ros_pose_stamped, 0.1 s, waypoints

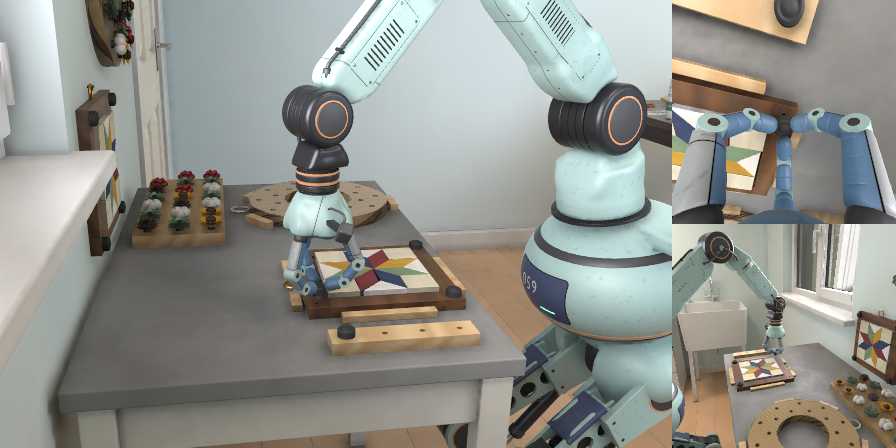R 475 118 41, -1 -1 -100, 93 -36 -1, 18, tips 0 -17 132, 15 8 132, -15 9 132. Base. Camera 698 997 443, -26 -91 -32, -96 27 1
pose: {position: {x: 0.4753, y: 0.1176, z: 0.0407}, orientation: {x: -0.826, y: -0.564, z: 0.006, w: 0.000}}
gripper: {position: 0.0183}
thumb: {thumb_x: 0.0000, thumb_y: -0.0170, thumb_z: 0.1318}
index: {index_x: 0.0147, index_y: 0.0082, index_z: 0.1322}
middle: {middle_x: -0.0154, middle_y: 0.0086, middle_z: 0.1318}
base: {forward: 0.0000, left: 0.0000, turn_left: 0.000}

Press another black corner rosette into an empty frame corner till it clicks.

pose: {position: {x: 0.4753, y: 0.1176, z: 0.0327}, orientation: {x: -0.828, y: -0.561, z: 0.005, w: 0.003}}
gripper: {position: 0.0034}
thumb: {thumb_x: 0.0000, thumb_y: -0.0143, thumb_z: 0.1304}
index: {index_x: 0.0125, index_y: 0.0071, index_z: 0.1305}
middle: {middle_x: -0.0133, middle_y: 0.0077, middle_z: 0.1304}
base: {forward: 0.0005, left: 0.0001, turn_left: 0.000}
